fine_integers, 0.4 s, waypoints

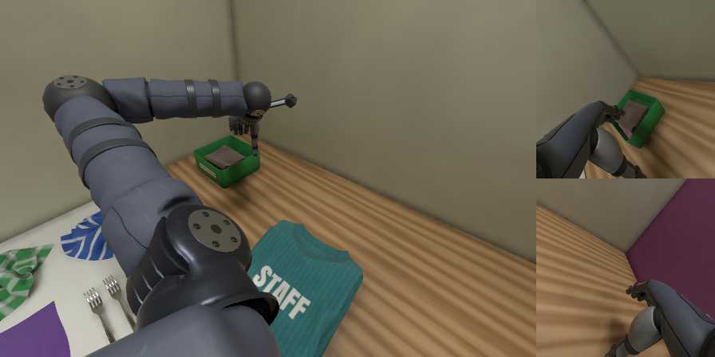R 419 -323 123, 26 -4 -97, 96 -13 26, 96, tips 15 -12 123, 21 106 124, 4 107 125, -12 107 122, -27 101 104. L 309 647 264, 1 14 -99, -10 -99 -14, 96, tips 15 12 123, 21 -106 124, 4 -106 126, -13 -107 122, -28 -104 102. Base. Head 63 39. Camera 89 77 602, 35 69 -63, 89 -45 0
41868,-32298,12333,22077,19304,2542,9600,1501,-1239,12293,2109,10599,12386,358,10660,12481,-1246,10711,12201,-2712,10129,10383,30932,64669,26357,-29974,1511,-93,9600,1520,1244,12291,2135,-10610,12409,428,-10588,12554,-1278,-10661,12161,-2762,-10402,10239,0,0,0,11006,6822

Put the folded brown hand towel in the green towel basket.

done
